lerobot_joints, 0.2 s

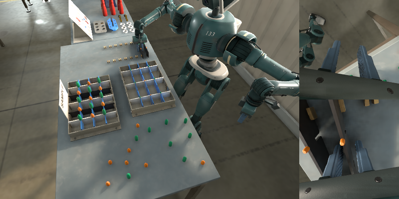R joints 106 124 -121 125 -108 81 -62, 198 -488 22, 0 -1 -100, 93 -38 0, 24. L joints 129 106 -112 126 -89 108 -53, 275 445 175, 1 0 -100, 96 27 0, 32. Torso joints 411. Base. Camera 931 558 898, -40 -50 -76, -78 62 0
{"right_j1.pos": 106.0, "right_j2.pos": 123.7, "right_j3.pos": -121.1, "right_j4.pos": 125.4, "right_j5.pos": -108.0, "right_j6.pos": 80.9, "right_j7.pos": -62.3, "right_grip.pos": 21, "left_j1.pos": 129.1, "left_j2.pos": 106.1, "left_j3.pos": -112.3, "left_j4.pos": 125.6, "left_j5.pos": -89.2, "left_j6.pos": 108.2, "left_j7.pos": -52.5, "left_grip.pos": 29, "t1.pos": 411.0, "forward.pos": 0.0, "left.pos": 0.0, "turn_left.pos": 0.0}

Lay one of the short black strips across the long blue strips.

{"right_j1.pos": 106.0, "right_j2.pos": 123.7, "right_j3.pos": -121.0, "right_j4.pos": 125.4, "right_j5.pos": -107.9, "right_j6.pos": 81.0, "right_j7.pos": -62.3, "right_grip.pos": 0, "left_j1.pos": 129.1, "left_j2.pos": 106.1, "left_j3.pos": -112.3, "left_j4.pos": 125.6, "left_j5.pos": -89.2, "left_j6.pos": 108.2, "left_j7.pos": -52.5, "left_grip.pos": 29, "t1.pos": 411.0, "forward.pos": 0.0, "left.pos": 0.0, "turn_left.pos": 0.0}
